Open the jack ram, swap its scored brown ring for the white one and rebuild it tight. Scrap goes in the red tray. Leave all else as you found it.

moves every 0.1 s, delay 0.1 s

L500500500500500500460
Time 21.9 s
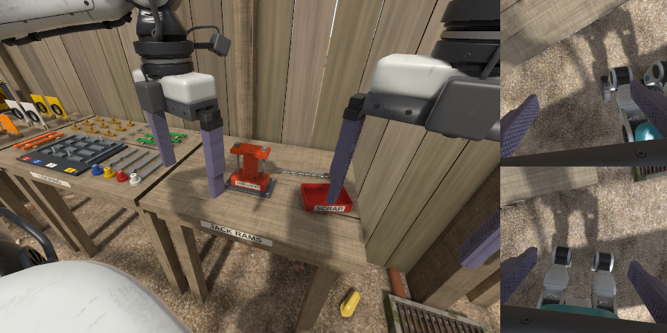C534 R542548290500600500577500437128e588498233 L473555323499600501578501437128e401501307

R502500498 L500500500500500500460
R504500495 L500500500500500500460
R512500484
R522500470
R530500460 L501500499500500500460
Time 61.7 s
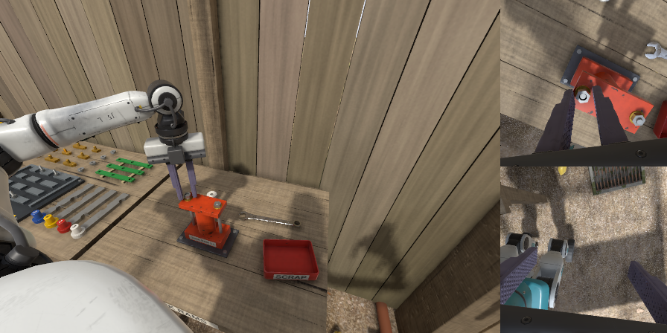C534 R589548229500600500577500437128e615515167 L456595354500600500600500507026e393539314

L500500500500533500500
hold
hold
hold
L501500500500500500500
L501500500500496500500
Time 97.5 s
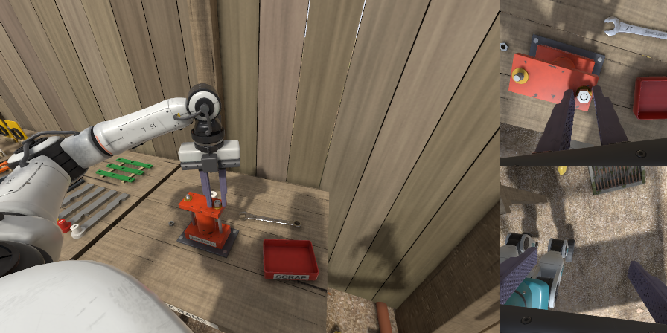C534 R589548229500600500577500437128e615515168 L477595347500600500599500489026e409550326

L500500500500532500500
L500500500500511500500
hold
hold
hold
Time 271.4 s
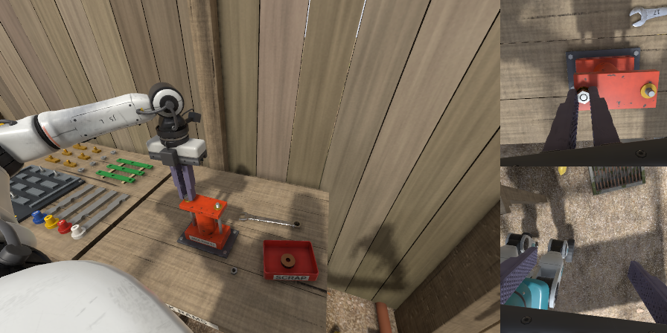C534 R589548229500600500577500437128e615515167 L456596354499600500590501456016e394540314

L500500500500533500500
hold
hold
L500500500
hold
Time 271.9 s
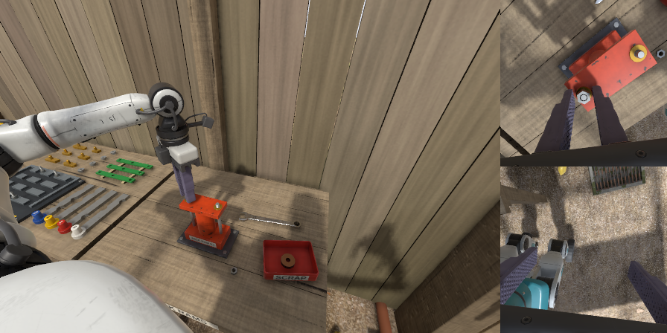C534 R589549229500600500577500437128e615515167 L456596354499600500566501425026e394540314

hold
hold
L500500500499476500500
L500500500499452500500
L500500500500444500500
L500500500500443500500
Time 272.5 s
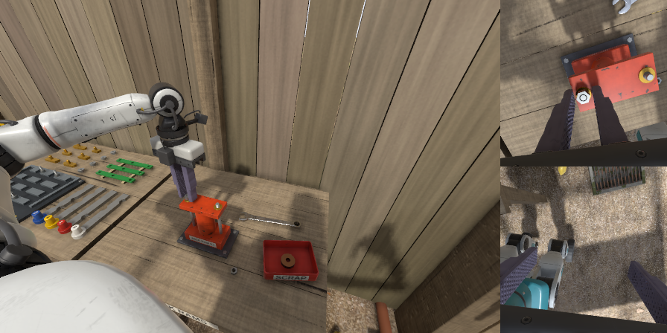C534 R589549229500600500577500437128e615515167 L456596354500600500596500473026e394540314

L500500500500443500500
L500500500500444500500
L500500500500444500500
L500500499499443500500
L500500500499443500500
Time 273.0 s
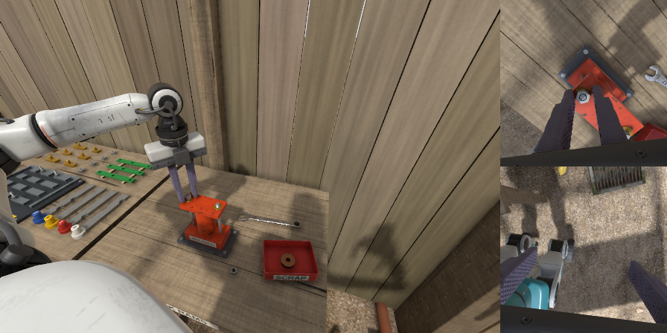C534 R589549229500600500577500437128e615515167 L456596354500600500568500573026e393539314

L500500500500443501500
L500500500500443501500
L500500500500444500500
L500500500500444500500
L500500500499443500500
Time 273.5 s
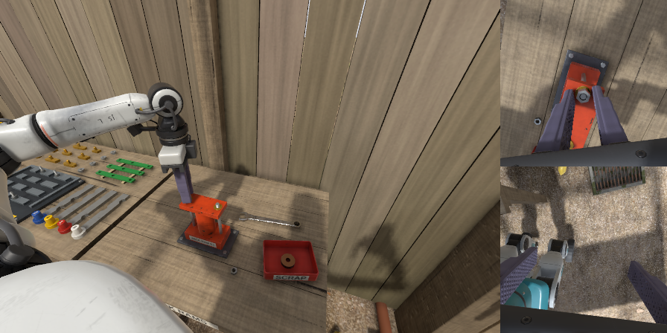C534 R589549229500600500577500437128e615515167 L456596354500600500467500594026e393539314

L500500500500443500500
L500500500500443501500
L500500500500443501500
L500500500500444500500
L500500500500444500500
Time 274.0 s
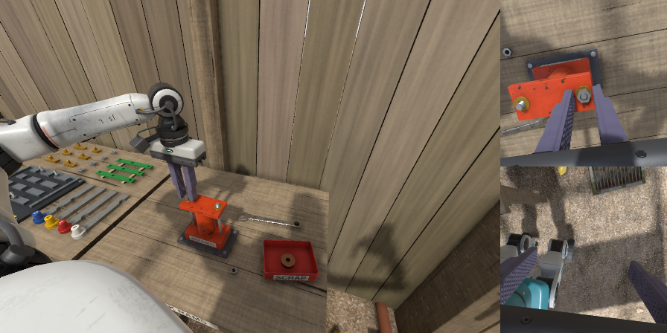C534 R589549229500600500577500437128e615515167 L456596354500600500401500514026e393539314

L500500500499443500500
L500500500499443500500
L500500500500443501500
L500500500500443501500
L500500500500448500474
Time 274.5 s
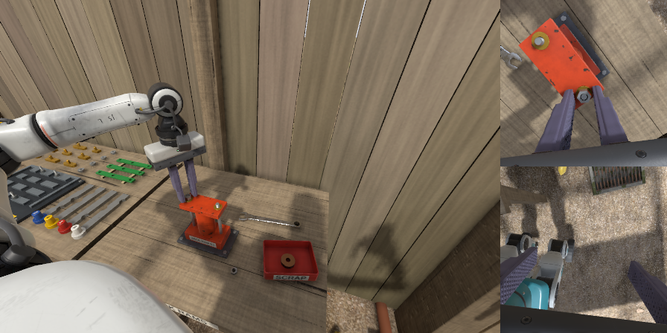C534 R589549229500600500577500437128e615515167 L456596354500600500442500418026e393539314

L500500500500468500500
L500500500499489500500
L500500500
L500500500500500500500
hold
L500500500500504500500
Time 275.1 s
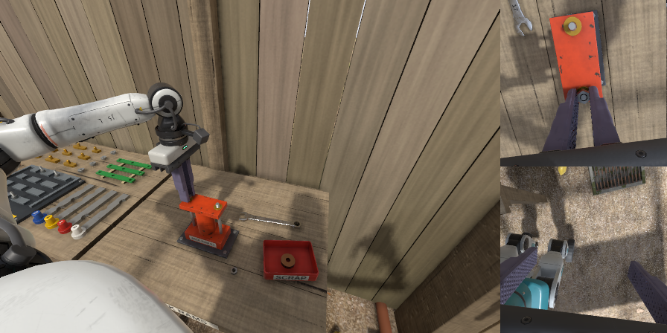C534 R589549229500600500577500437128e615515167 L456596354500600500468500405016e393539314

L500500500500524500500
L500500500500546500500
L500500501501555500500
L500500501501556499500
L500500501500557499500
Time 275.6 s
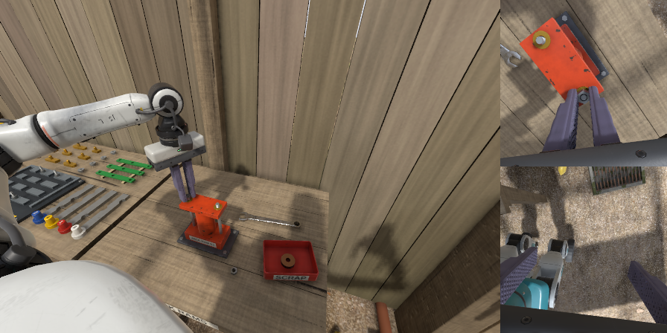C534 R589549229500600500577500437128e615515167 L456596354500600500415500448016e393539314

L500500501500557499500
L501500501501557499500
L501500501501557499500
L501500501500556499500
L501500501500556499500
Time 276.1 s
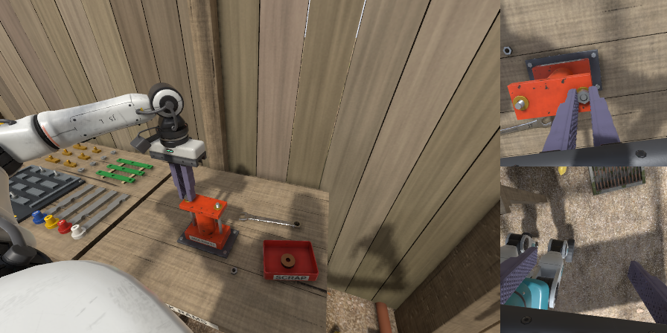C534 R589548229500600500577500437128e615515167 L456596354499600499420500560016e394540315

L501500501500557499500
L501500501500557499500
L501500500500557498500
L501500500500557498500
L501500500500557499500
